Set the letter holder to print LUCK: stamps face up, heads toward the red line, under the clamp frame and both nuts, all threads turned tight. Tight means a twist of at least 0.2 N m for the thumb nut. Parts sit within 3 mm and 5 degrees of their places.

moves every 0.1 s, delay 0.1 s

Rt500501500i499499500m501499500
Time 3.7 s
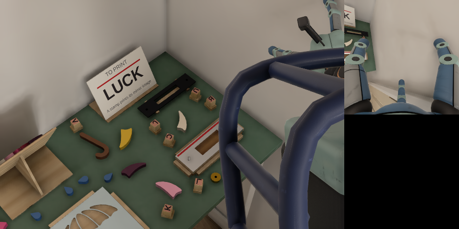C554 R574680428495550586597481517142t500418647i571541647m429541647e571624290

Ri496498501m504498501
Rt500516505i483490505m517490505
Rt500516505i483490505m517490505
Rt500515504i483490504m517490504
Rt500508501i483490502m517490502
Rt500506500i483490501m517490501
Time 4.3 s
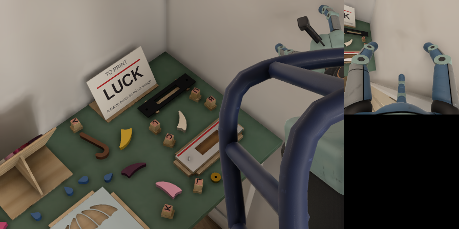C554 R574680428495550586597481517107t500435652i552530652m448530652e571624290

Rt500506500i483490500m517490500
Rt500507499i483490498m517490498
Rt500508499i483490497m517490497
Rt500509499i484491497m516491497
Rt500510498i486492497m514492497
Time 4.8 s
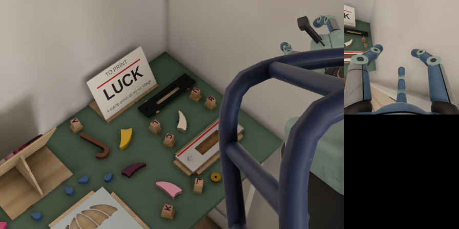C554 R574680428495550586597481517060t500446651i526515651m474515651e571624290

Rt500510497i488493497m512493497
Rt500509496i490494497m510494497
R498502499499498497500t500506497
R496506498498495492500
R493511496497491486500
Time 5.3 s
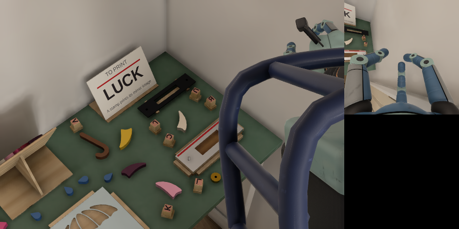C554 R573682427495552585595476521027t500460646i511506647m489506647e571624290

R490516494496486480500i499500500
R486519493495481475500
R485520493495479473500
R485521492495478473500
R485522492495477473500
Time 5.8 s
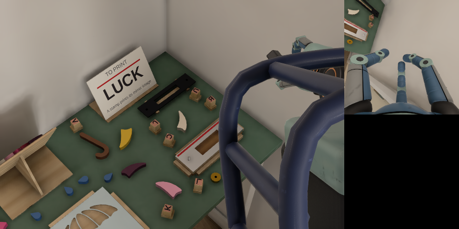C554 R567691424492561579568445549026t500460646i510506647m489506647e576623292

R484521492495477474500
R484521492495476475500
R484522492496475476500
R484522492496474477500
R484521492496473477500
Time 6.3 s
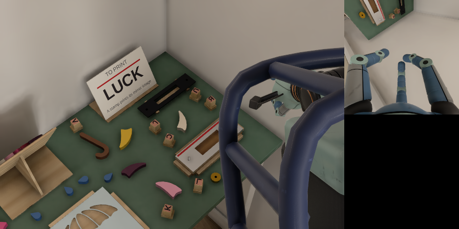C554 R558703419490571570508431572026t500460646i510506647m489506647e581621298

R484521492496473478500
R484522493496473479500
R484523493496472479500
R484523492496471480500
R484524492496471480500
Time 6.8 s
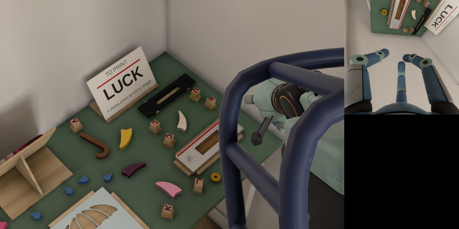C554 R550715415488581558444446563026t500460646i510506647m490506647e582619307

R484523492496471481500
R484524493495470482500
R484524493495470483500
R484525493495469483500
R484525492495469484500
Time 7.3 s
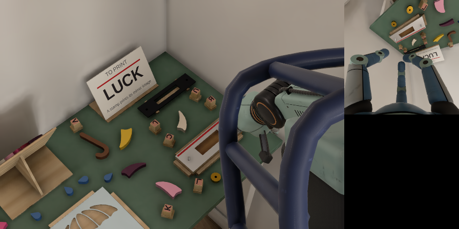C554 R541728410488589544406476523026t500460646i510506647m489506647e579617320

R484526492495468485500
R485526493495468486500
R485526493494468487500
R484526492493468487500
R484527493493468488500
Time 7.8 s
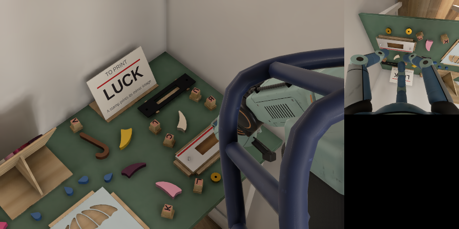C554 R533742406492596528406502465026t500460646i510506647m489506647e571618336

R485528493493467489500
R485528493492467490500
R485528493491467491500
R485527493491467492500
R486525494491470494500
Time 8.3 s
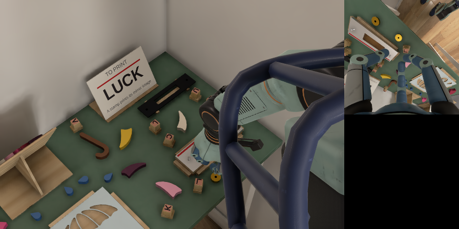C554 R525758401499599511445508417026t500460646i510506647m489506647e558623352

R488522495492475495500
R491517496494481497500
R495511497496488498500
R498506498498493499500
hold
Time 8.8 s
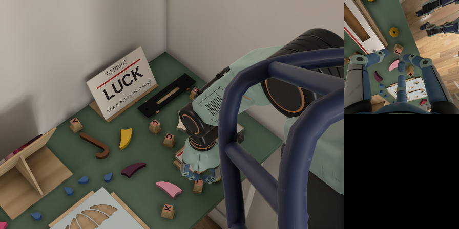C554 R521767398505600499479500402026t500460646i510506647m489506647e548630362

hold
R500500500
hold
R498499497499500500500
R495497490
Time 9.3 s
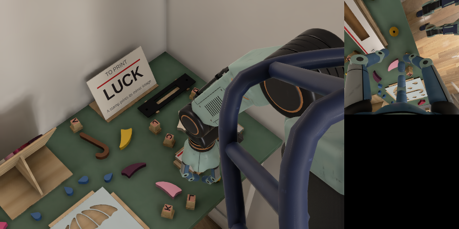C554 R521767398505600499481500402026t500460646i510506647m489506647e548631363

R493497485499499501500
R494501485498498501500
R495503489
R497502495
hold
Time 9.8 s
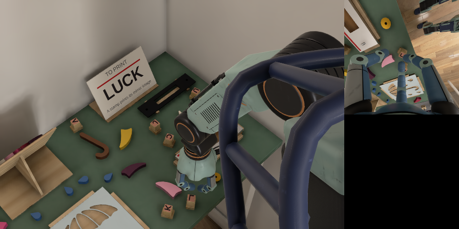C554 R518767392504600497483498402026t500460646i510506647m489506647e547630361

hold
R497506496499500502500
R493512492498500504500
R489517489497500506500
R488520487497500507500
